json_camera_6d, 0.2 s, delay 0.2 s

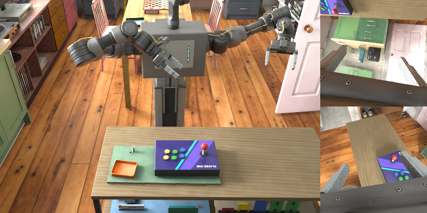R 83 -165 1449, 77 62 14, -20 45 -87, 110. L 570 -197 1499, -23 94 -26, 95 16 -25, 110. Base. Camera 1149, 0 -80 -60
{"right": {"position": [0.083, -0.165, 1.449], "rotation": [0.601, -0.643, -0.475, -0.201, 0.453, -0.869], "gripper": 0.110}, "left": {"position": [0.570, -0.197, 1.499], "rotation": [0.194, 0.307, 0.932, 0.954, 0.163, -0.252], "gripper": 0.110}, "base": [0.000, 0.000, 0.000]}

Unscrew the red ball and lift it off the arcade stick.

{"right": {"position": [0.083, -0.165, 1.449], "rotation": [0.601, -0.643, -0.475, -0.201, 0.453, -0.868], "gripper": 0.110}, "left": {"position": [0.538, -0.108, 1.477], "rotation": [0.268, 0.325, 0.907, 0.850, 0.363, -0.381], "gripper": 0.110}, "base": [0.000, 0.000, 0.000]}
